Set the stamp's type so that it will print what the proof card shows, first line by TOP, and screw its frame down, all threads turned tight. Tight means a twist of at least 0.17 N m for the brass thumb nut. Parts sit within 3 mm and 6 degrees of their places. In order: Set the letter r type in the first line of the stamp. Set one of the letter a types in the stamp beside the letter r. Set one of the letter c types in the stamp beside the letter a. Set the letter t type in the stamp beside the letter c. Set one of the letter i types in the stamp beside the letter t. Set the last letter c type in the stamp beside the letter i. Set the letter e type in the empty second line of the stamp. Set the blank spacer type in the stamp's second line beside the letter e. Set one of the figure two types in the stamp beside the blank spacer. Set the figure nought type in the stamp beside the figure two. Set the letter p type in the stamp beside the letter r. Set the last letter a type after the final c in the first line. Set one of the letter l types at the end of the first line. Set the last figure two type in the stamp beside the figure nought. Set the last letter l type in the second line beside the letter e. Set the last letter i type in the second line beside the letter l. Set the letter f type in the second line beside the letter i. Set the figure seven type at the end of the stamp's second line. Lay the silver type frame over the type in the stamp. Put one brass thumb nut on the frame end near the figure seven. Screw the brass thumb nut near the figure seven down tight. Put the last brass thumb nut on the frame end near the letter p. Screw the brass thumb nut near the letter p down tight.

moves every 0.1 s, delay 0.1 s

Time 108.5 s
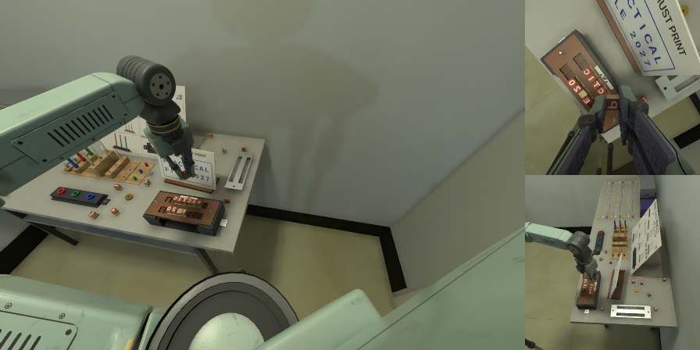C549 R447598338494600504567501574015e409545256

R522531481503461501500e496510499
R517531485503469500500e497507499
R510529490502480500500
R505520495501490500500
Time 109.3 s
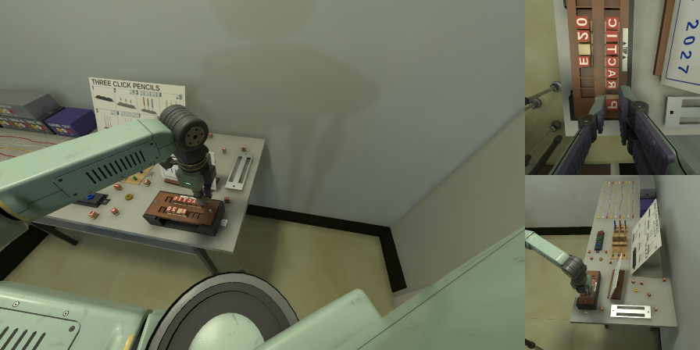C549 R456614330489599504519498598015e408548256

R499506501501500498500
R499512501501500497500
R499514500
R500512500
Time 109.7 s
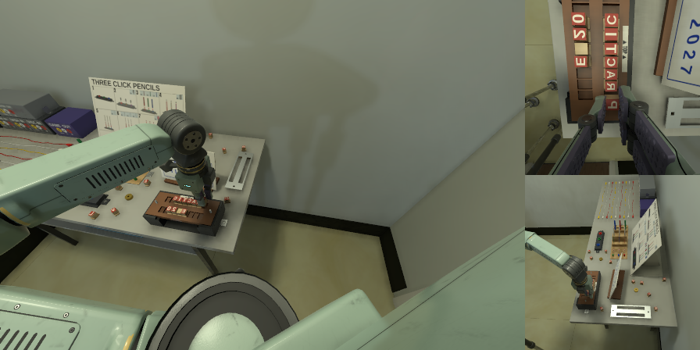C549 R455617330492600505519497598015e407550255

R500509500
R499505500
R498502499
R498501498
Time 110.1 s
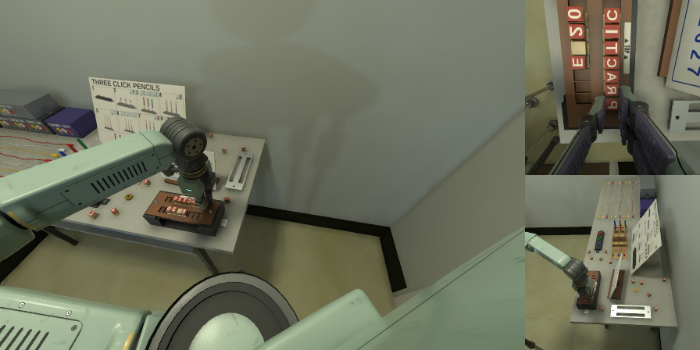C549 R455621330492600505519497598015e407552255

R498500498
R497500500
R498501500499500501500
R499502501499500503500
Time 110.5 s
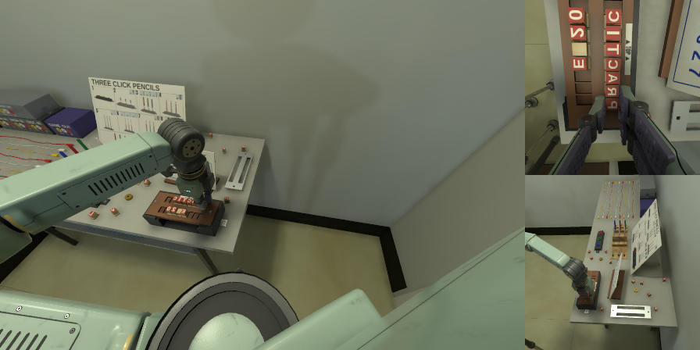C549 R454621330493600505519496598015e406553254

R500504501498500505500
R501504501498500506500
hold
hold
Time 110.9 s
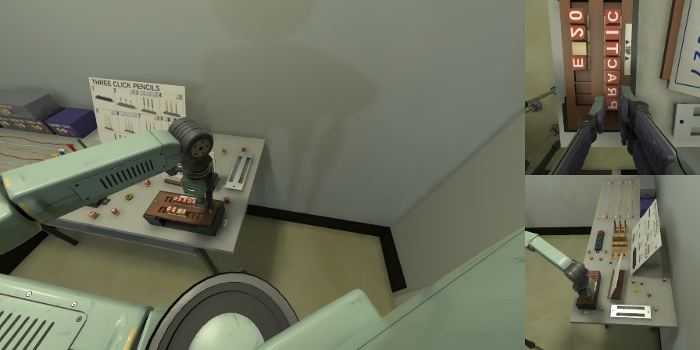C549 R455622330486599503519500598015e407550258

hold
R499501500500500500510
R499501501500500500509
hold
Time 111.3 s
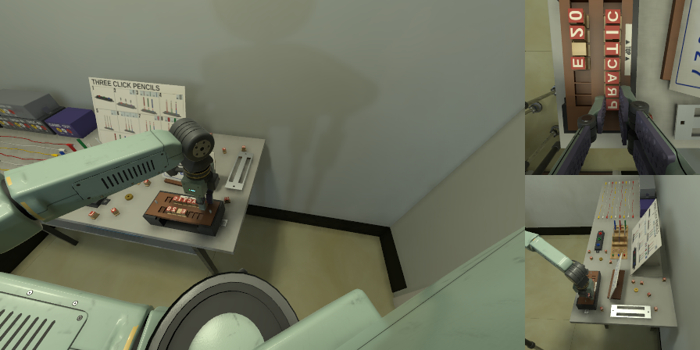C549 R455622330486599503519500598018e408550258

R501500500
R501498500
R502490500
R501481499500500500506
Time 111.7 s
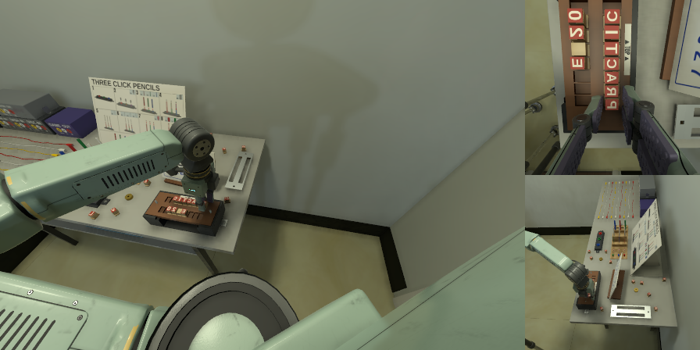C549 R455621330486599503519500598024e408550258

R492475499500497500500
R479476500500492499500
R461486501501486498500
R447498501502482497500e495511471
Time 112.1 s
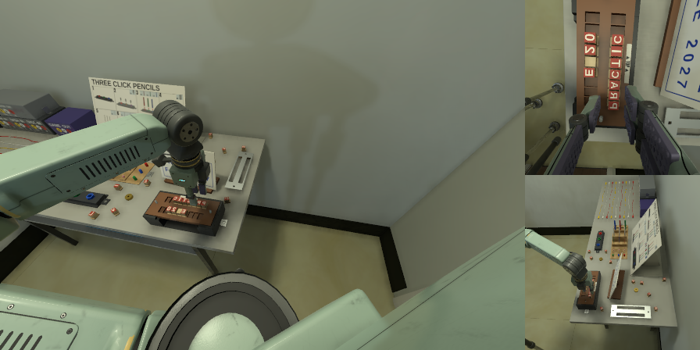C549 R450612330487599502511499599030e409546254

R439504501502479496500
R439504502502479497500
R440504502501480497500
R440504501501479497500
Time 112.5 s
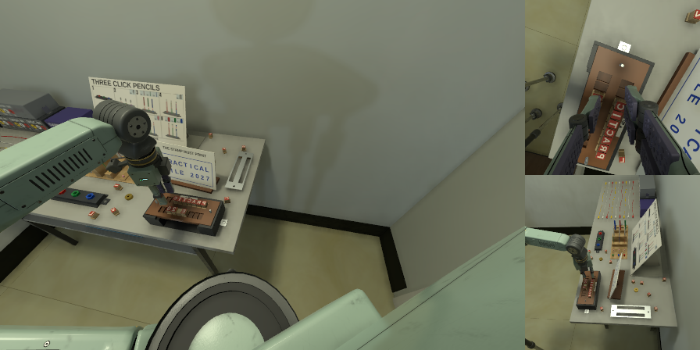C549 R424613331492600502481497598030e407550243

R440504501501479498500
R440504501501479498500
R441506502501480498500
R442510502500480498500
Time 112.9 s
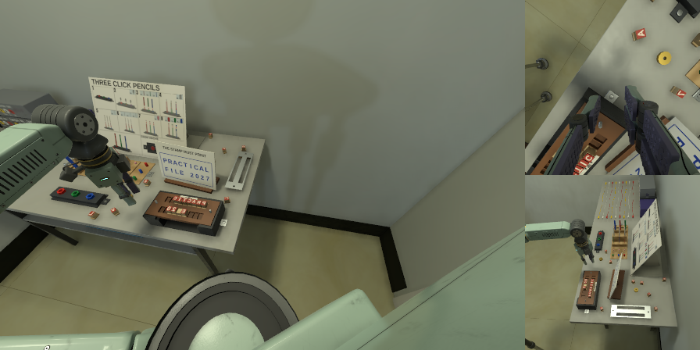C549 R398614331497600501452498588030e406554240

R447518502500481498500e495517512
R455526501500484498500
R473528501500491500500
R488525501500496501500
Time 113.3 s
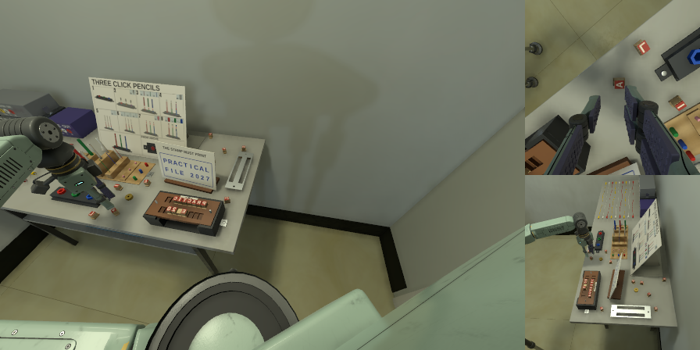C549 R377623331501600500431501573030e404560245

R498516502
hold
hold
hold
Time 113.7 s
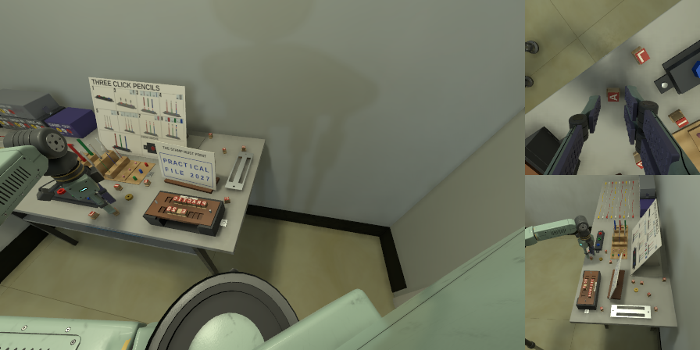C549 R376628332500600500430500572030e404564246

hold
hold
R500507500
R500514501
R499517501
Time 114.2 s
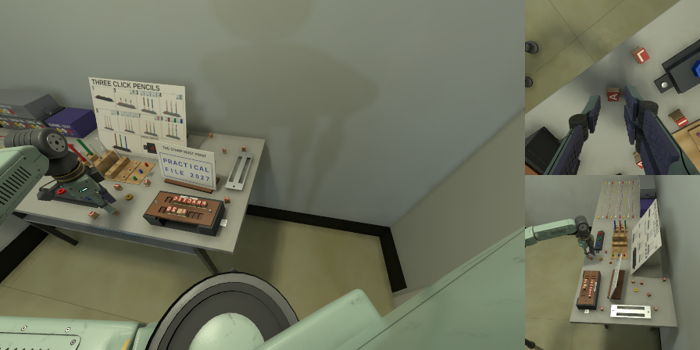C549 R376629332500600500430500572030e403564246

R499514501
R500508501
R500503500
hold
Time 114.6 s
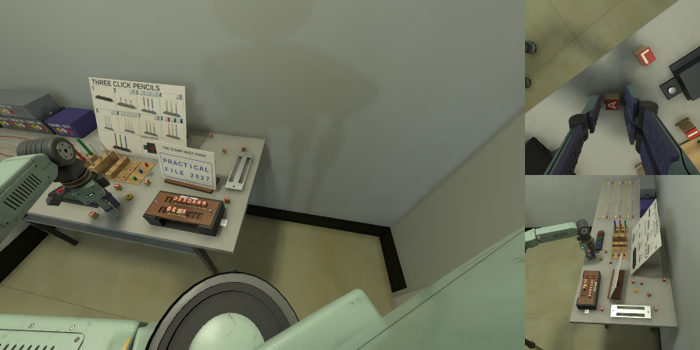C549 R376635332500600500430500572030e403567246

R500500500500500500470
hold
R500500500
hold
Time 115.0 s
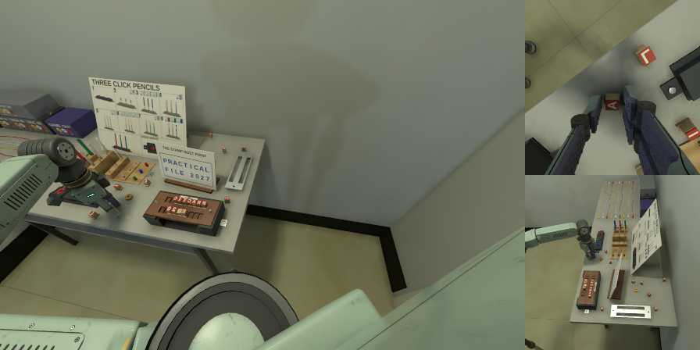C549 R376635332500600500430500572024e403567246

hold
hold
hold
hold
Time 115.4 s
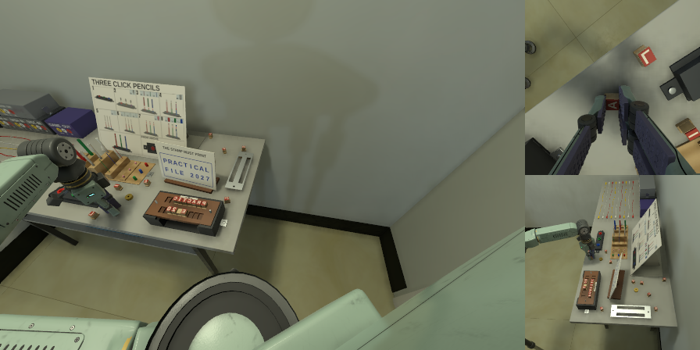C549 R376635332500600500430500572015e403567246

hold
hold
R500489500
R501478500500501500500
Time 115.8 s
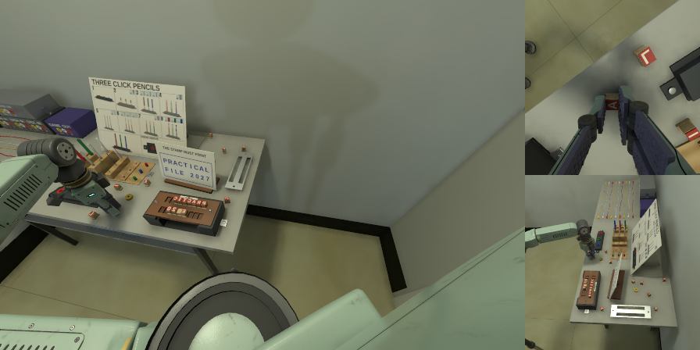C549 R376635332500600500430500572015e403567246

R503470500500506500500
R506472500500513500500
R510479501500525500500
R515487501499535500500
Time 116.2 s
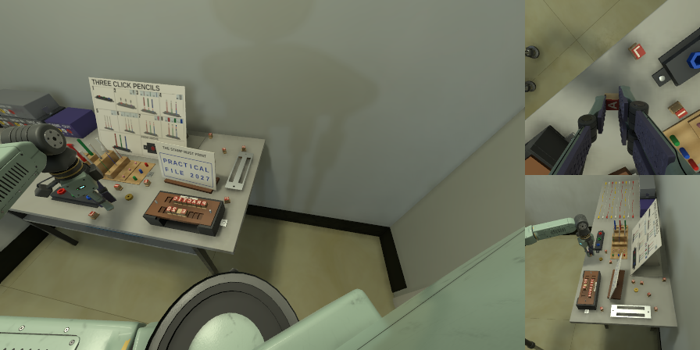C549 R377625332500600500437500578015e404562246

R517493501499539500500
R517494502500540500500
R517495501500540500500
R517495501499540500500
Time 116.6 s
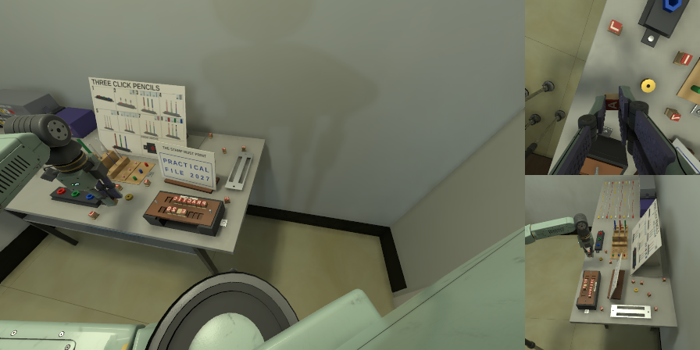C549 R384620333499600500487500599015e404561245

R517495501499540500500
R517496501499540500500
R517496501500541500500e499506499
R517495502499540500500
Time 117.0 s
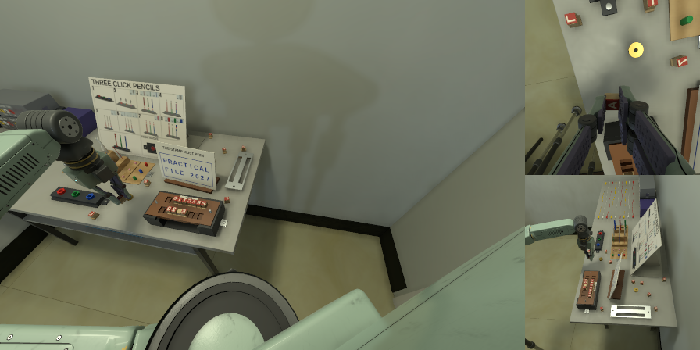C549 R391618333499600499544501590015e404561244

R517496501499540499500
R517495501499539499500
R517496501499540500500
R517495502499540500500
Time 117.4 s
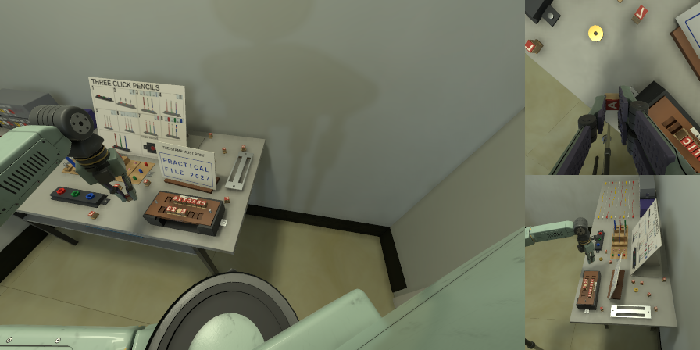C549 R398616334499600499587502549015e404562244

R518495502499540500500
R517496501499540499500
R517496501499540499500
R517495501499540500500
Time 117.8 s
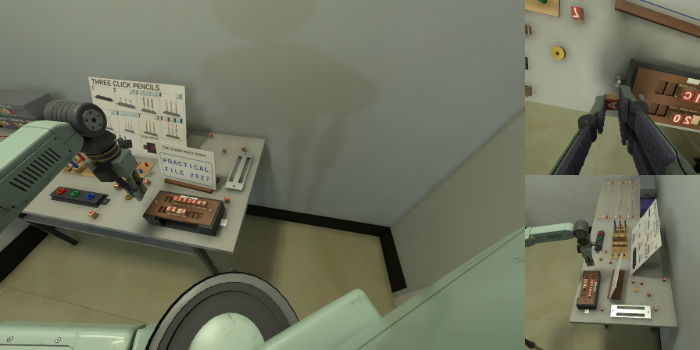C549 R405614334498600499600502493015e404562245

R517495501499540500500
R517496501499540500500
R517496502499539499500
R518496502499540499500e501495506
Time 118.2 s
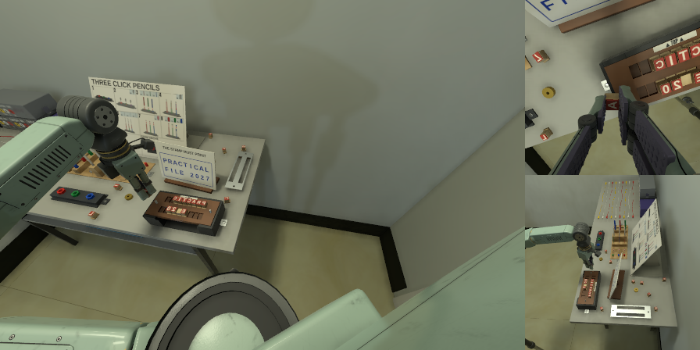C549 R413612335497600499579502439015e404563246

R517496501498541500500e502489504
R517497501499540500500e501494503
R517500501499540499500
R517503501498539499500
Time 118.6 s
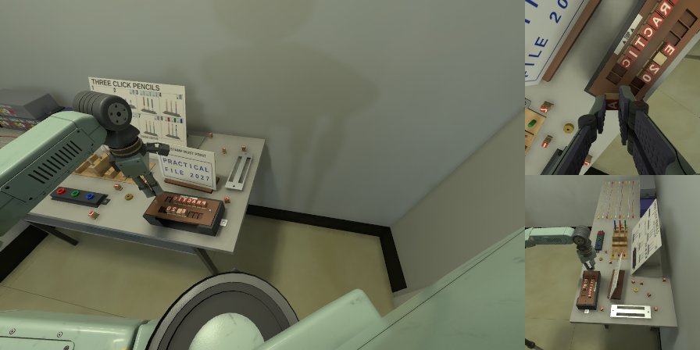C549 R420610335497600499532500405015e404561248

R514509501499532500500
R509513501499522500500
R504509500500512500500
R502503500500504500500
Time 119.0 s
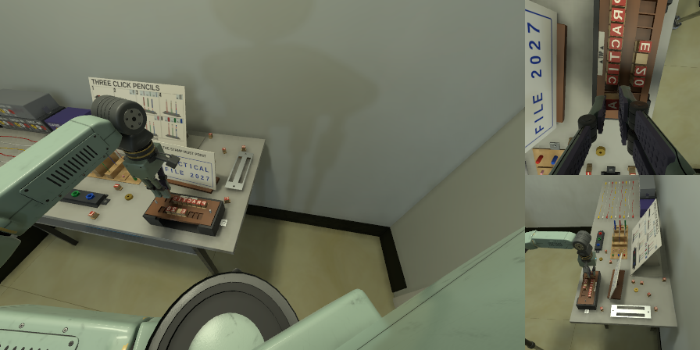C549 R426614336497600498486498401015e403564250

hold
hold
R499506500499500502500
R499512500498500503500
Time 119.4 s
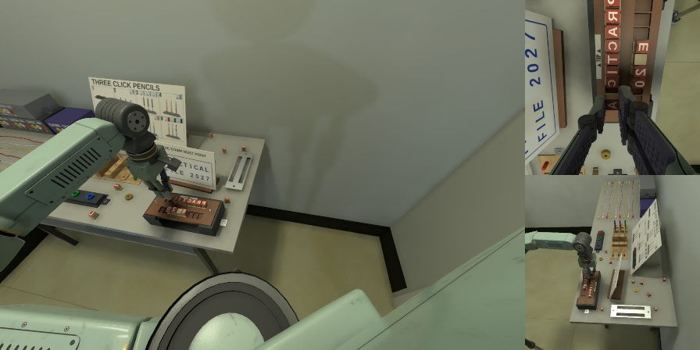C549 R426615336497600499482498402015e403565250

R500514500
R500512501500500501500
R500508500
R501504500
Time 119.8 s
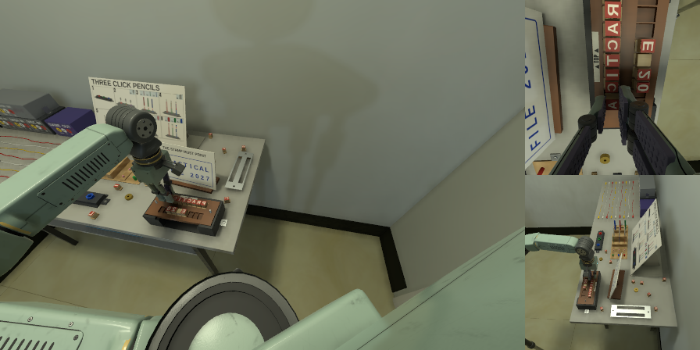C549 R426620336494600497482496402015e403566252

R502502501
R502502502
R503502502
R503502501
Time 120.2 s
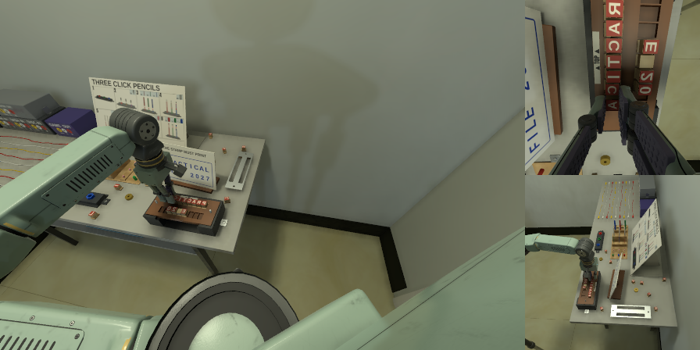C548 R427621336493600497482496402015e403566252

R502503500501500498500
R501504500501500496500
R499506500502500495500
R499506500502501494500
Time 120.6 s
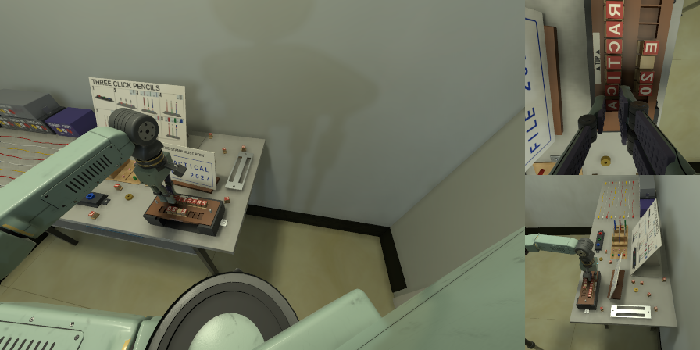C548 R427621336495600498482497402015e403567251

R499507500
hold
hold
hold
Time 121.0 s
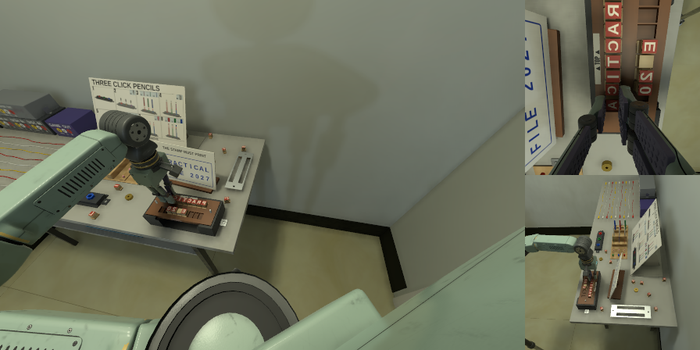C548 R426621336499600500481500402015e403569250

hold
R500500500
R500492500
R499485500499500502500
R499482499499500503500
R499488500499500503500
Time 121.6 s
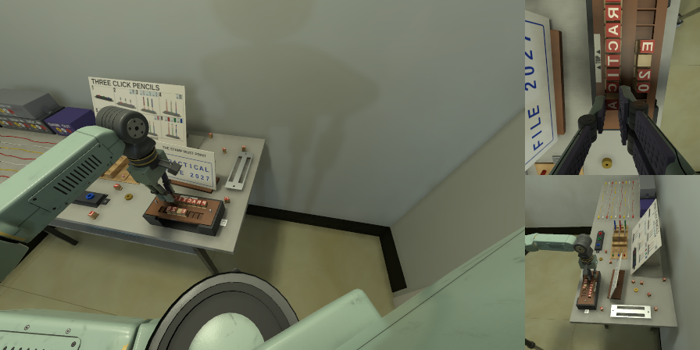C549 R426618336499600499481499402015e403567250

hold
hold
hold
R501505499499499501500
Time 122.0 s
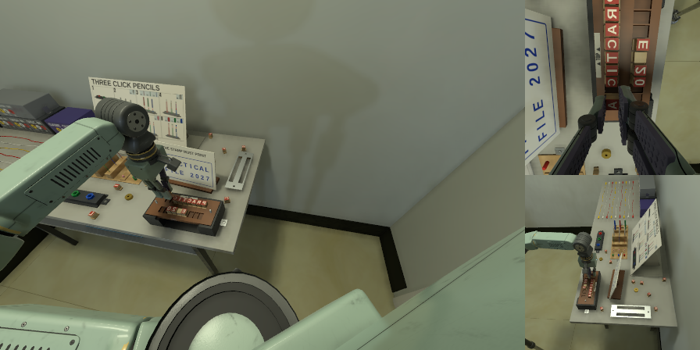C549 R426615336496600499481498402015e404564250

R501511499499499502500
R501513500
R501512501
R501508501
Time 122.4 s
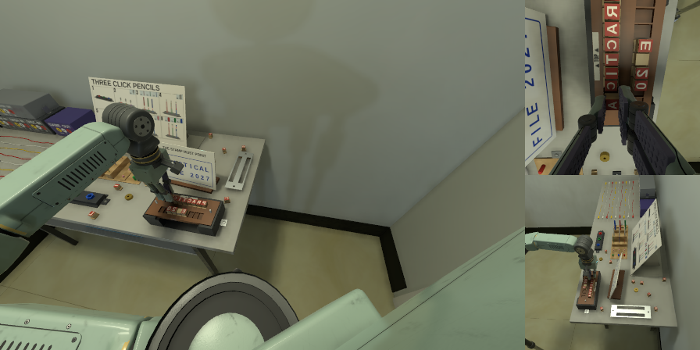C549 R426618335494600498482497402015e403565251

R501505501
R501502501
R502501502
R503501501499500500500
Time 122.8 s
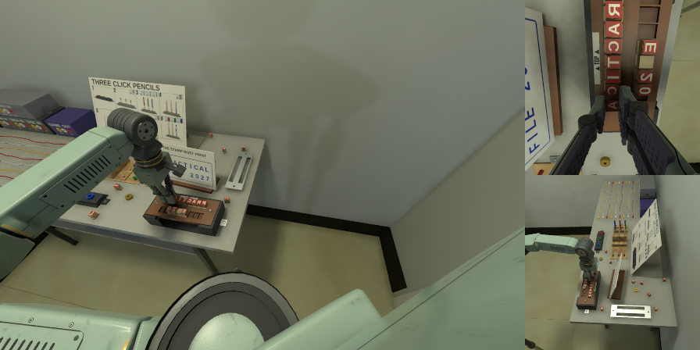C549 R427621336494600498482497402015e403566251

hold
R501503500501500498500
R499504500502500496500
R499505499502500495500
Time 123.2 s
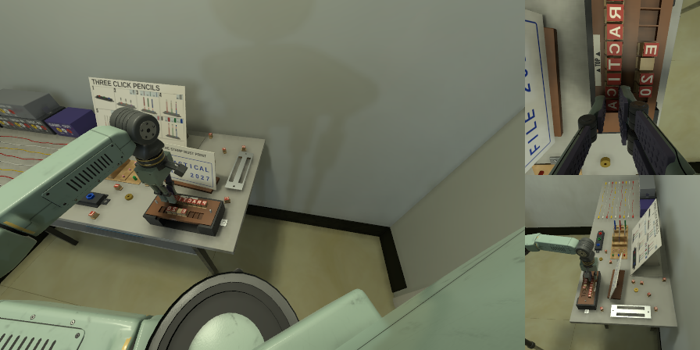C549 R427621336495600497482496402015e403566252

R498505499502500496500
R498505500501500497500
R499505500
hold
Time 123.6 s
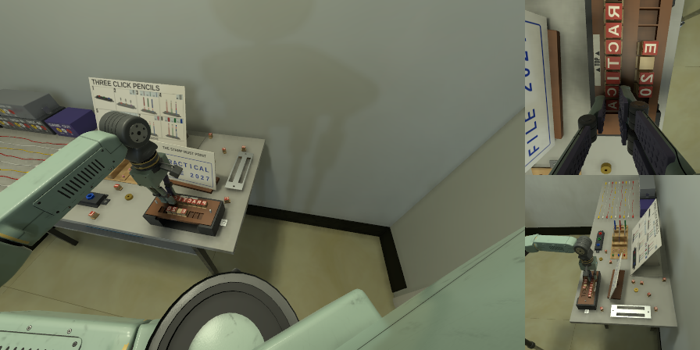C549 R427622336501600500482500402015e403569249

hold
R500500500500500500510
R500500500500500500509
hold
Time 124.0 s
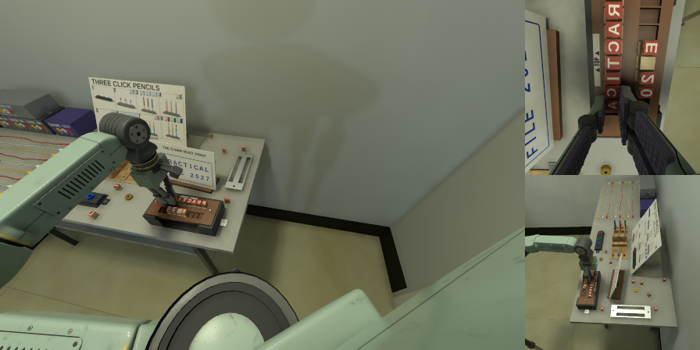C549 R427622336501600500482500402016e403570249

hold
R500494500
R500483500
R492477499500500500506
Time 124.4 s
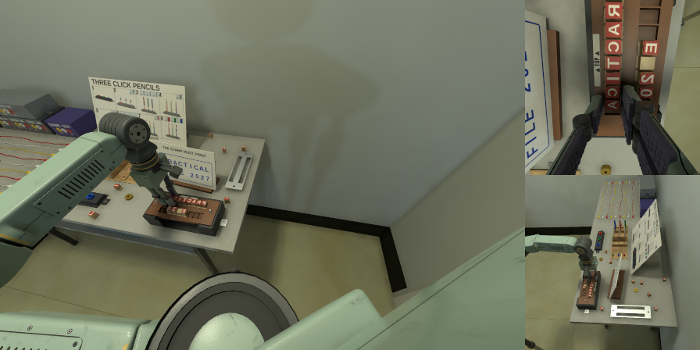C549 R427621336501600500482500402024e403569249

R478480498
R461491496
R447505494
R438514493
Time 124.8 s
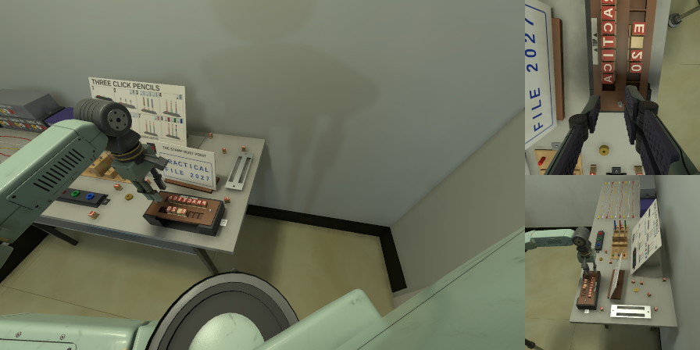C549 R418614335501600500482500402030e403566247

R437517494500500501500
R436517494
R436517493
R436517493
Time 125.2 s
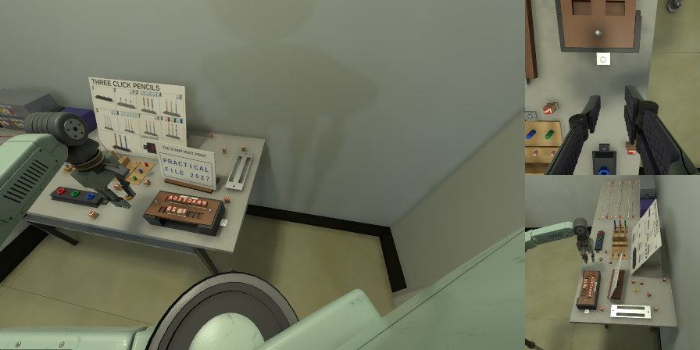C549 R391620332501600500482500402030e403570244

R439516494
R447514495
R461511496500500502500
R476507498
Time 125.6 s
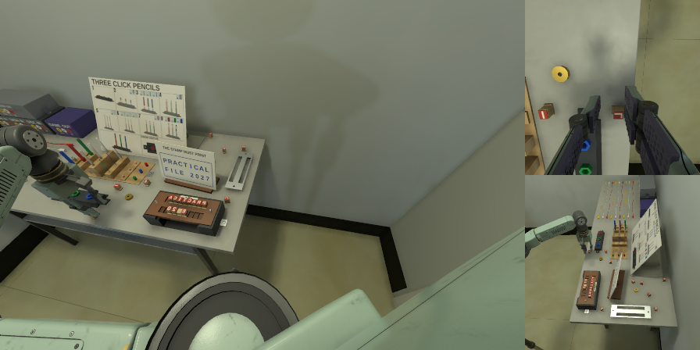C549 R366626329502600500482500402030e403573248

R490503500
hold
R500500500
hold
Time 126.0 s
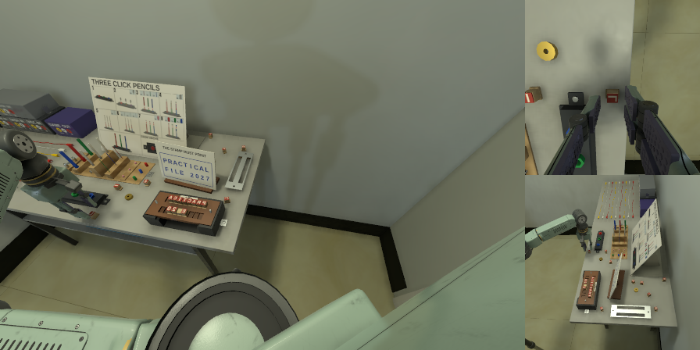C549 R360628329500600500482500402030e403574250

R499503500
R498510501501500501500
R498515501
R499516500
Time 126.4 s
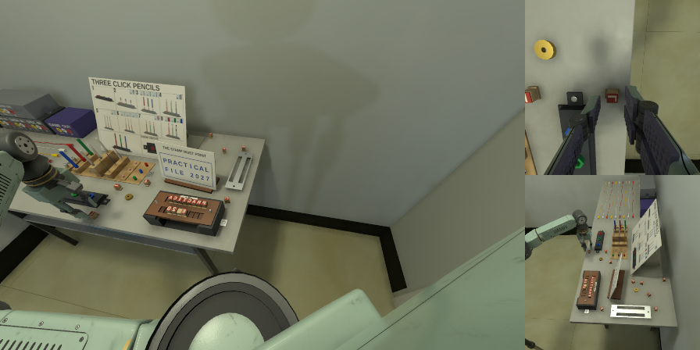C549 R359630329499600500482500402030e402574249

R500512500
R500506500
hold
hold
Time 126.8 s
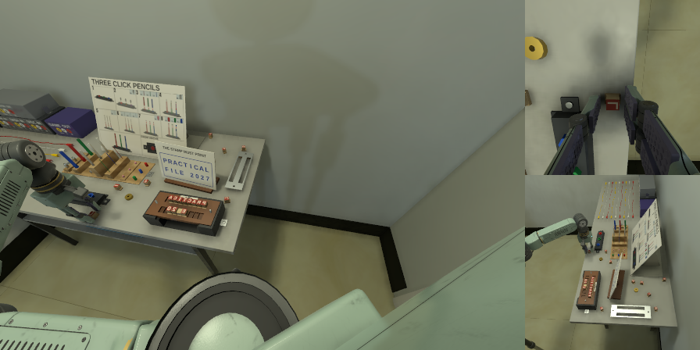C549 R359635329499600501482500402030e402577249

R500500500500500500470
hold
hold
hold
hold
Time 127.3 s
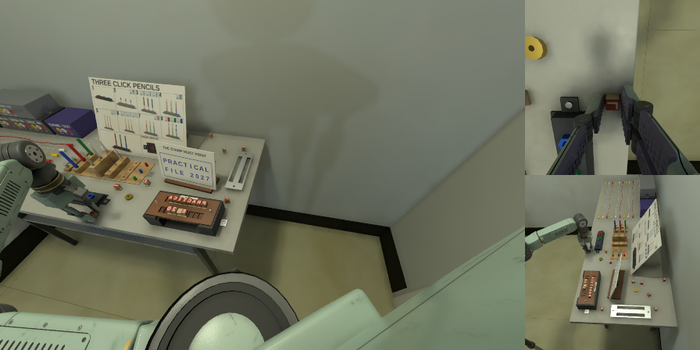C549 R359635329499600501482500402018e402577249

hold
hold
hold
hold
